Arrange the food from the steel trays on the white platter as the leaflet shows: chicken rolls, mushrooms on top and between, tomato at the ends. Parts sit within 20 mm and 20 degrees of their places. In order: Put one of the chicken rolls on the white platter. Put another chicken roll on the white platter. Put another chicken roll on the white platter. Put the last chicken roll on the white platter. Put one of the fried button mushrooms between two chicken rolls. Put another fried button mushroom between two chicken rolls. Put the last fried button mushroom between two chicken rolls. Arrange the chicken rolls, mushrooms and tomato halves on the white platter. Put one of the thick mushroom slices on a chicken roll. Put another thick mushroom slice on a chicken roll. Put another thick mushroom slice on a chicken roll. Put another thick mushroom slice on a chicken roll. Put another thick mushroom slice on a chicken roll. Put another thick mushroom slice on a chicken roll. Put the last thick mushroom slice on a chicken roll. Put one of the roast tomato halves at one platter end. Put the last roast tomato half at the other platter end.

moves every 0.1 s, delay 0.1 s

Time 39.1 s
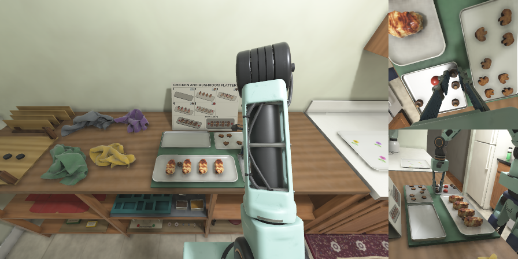C543 R569662377500600500500500600025e535531323

hold
hold
R500489500
R498478499
R485468495
R469467491
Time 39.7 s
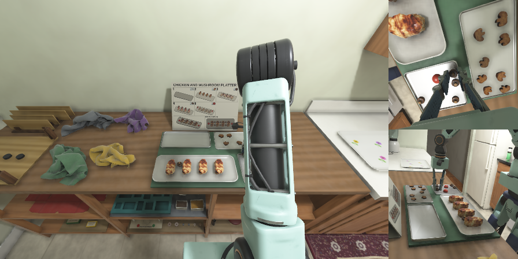C543 R569657376500600500500500600024e534528321

R451476487
R438489483
R432497481
R432500481
R431500480
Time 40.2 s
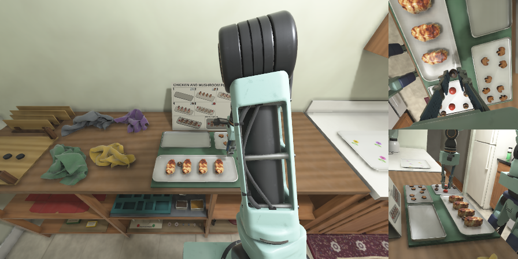C543 R542647369500600500500500600024e521518307

R432500480
R431500480
R432501481
R433502481
R437504482
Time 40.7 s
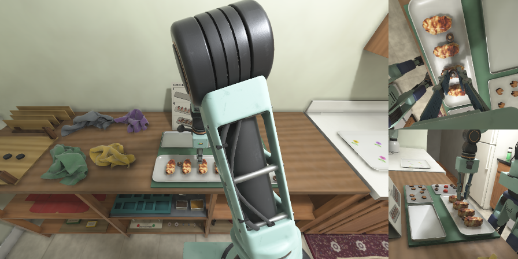C543 R505647358501600500500500600024e507516296

R454508486
R472511492e483507498
R488508497
hold
R500500500
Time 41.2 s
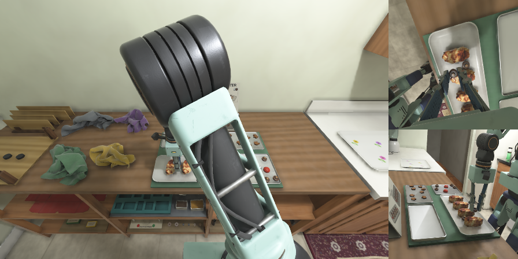C543 R483651352501600500500500600024e497519292

hold
R500502500
R500509500
R500516500
R500520501
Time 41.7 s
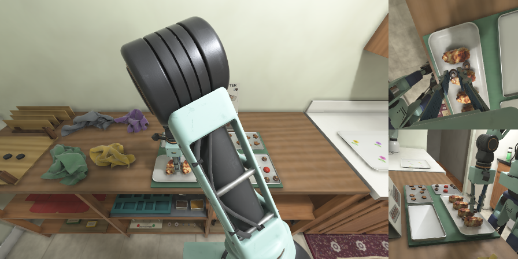C543 R483653352500600500500500600024e497519293

R500519500
R500514500
R500509500
R500505500
R500502500500500500507
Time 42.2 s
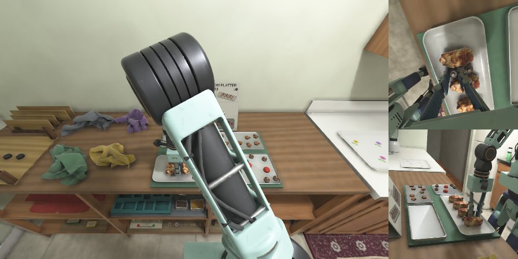C543 R483661352500600500500500600024e494523298

hold
R500501500
hold
hold
hold
R500485500
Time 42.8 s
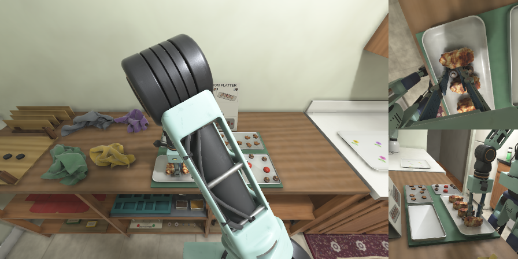C543 R483662352500600500500500600031e494524298

R503469501501500500505
R517463503
R534468506
R550480509499500500500
R561491511
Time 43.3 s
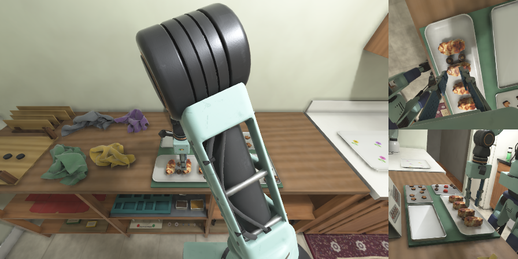C543 R493647354500600501500499600036e502516292

R565498512
R565500512
R565501511
R564500511
R565500512
